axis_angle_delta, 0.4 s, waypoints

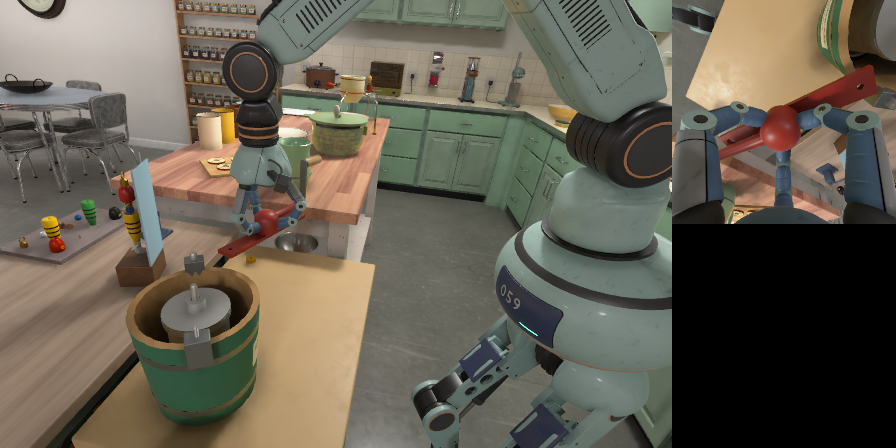R 494 -163 900, -3 -3 -100, 96 -28 -2, 34, tips 0 -28 132, 20 11 131, -21 11 132. Base. Camera 546 390 1189, -28 -85 -45, -96 28 7

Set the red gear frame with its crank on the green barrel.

position: 6.9 7.5 3.6; rotation: -0.03 0.02 1.00 32.9; gripper: 1.9; thumb: 0.0 1.8 -1.1; index: -2.3 -1.2 -1.7; middle: 2.4 -1.3 -1.9
